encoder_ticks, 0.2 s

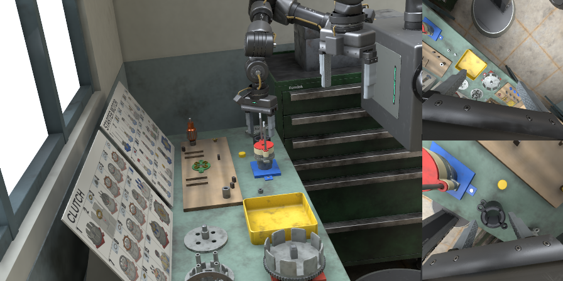R joints 116 33 -121 125 -64 9 -51, 439 -239 873, -1 0 -100, 75 -66 -1, 68. L joints 162 41 -113 130 -78 58 -158, 319 271 1160, 0 0 -100, -47 88 0, 110. Torso joints 636. Base. Camera 637 1266 1490, -2 -92 -39, -99 6 -10
3368,2429,667,3469,1315,2150,1464,68,3896,2509,766,3523,1164,2709,256,110,636,0,0,2048

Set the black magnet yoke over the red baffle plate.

3337,2427,659,3461,1323,2118,1456,68,3897,2510,765,3523,1164,2709,255,110,636,0,0,2048
